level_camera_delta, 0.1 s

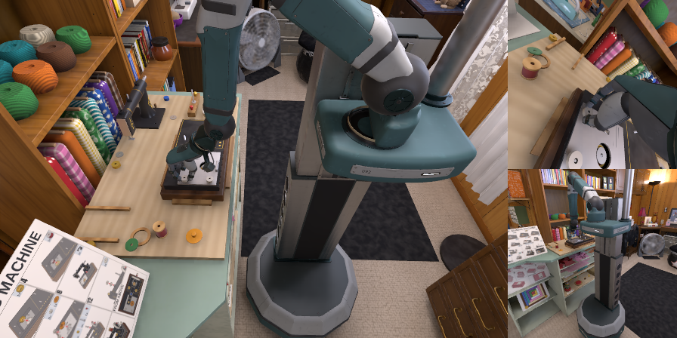R -191 642 528, -2 100 0, -99 -2 17, 5, tips 12 33 124, 20 62 126, 6 45 69. Base. Camera 1606, 2 75 66, 100 -2 0

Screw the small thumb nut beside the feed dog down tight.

R501500500500500500495t508515494i498485494m500500499 B500500500
